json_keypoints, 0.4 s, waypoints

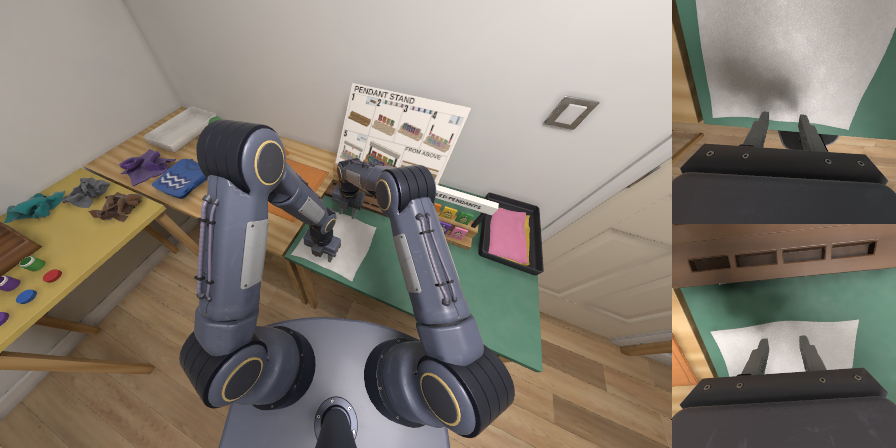R 597 10 47, 0 0 -100, -34 -94 0, 44. L 401 82 46, 0 0 -100, -33 -94 0, 42. Base. Head 5 55. Camera 46 7 758, 57 5 -82, 9 -100 0
{"right": {"points": [596.9, 10.0, 166.9, 607.3, 39.9, 46.9, 585.9, -20.0, 46.9]}, "left": {"points": [401.0, 81.9, 166.5, 390.5, 53.1, 46.4, 411.2, 111.9, 46.6]}, "base": [0.0, 0.0, 0.000], "head": [0.089, 0.959]}

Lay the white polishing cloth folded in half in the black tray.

{"right": {"points": [596.2, 9.5, 133.3, 606.8, 39.4, 13.3, 585.4, -20.5, 13.3]}, "left": {"points": [400.7, 82.7, 134.3, 390.1, 53.4, 14.3, 411.0, 112.2, 14.3]}, "base": [0.1, 0.1, 0.000], "head": [0.089, 0.958]}
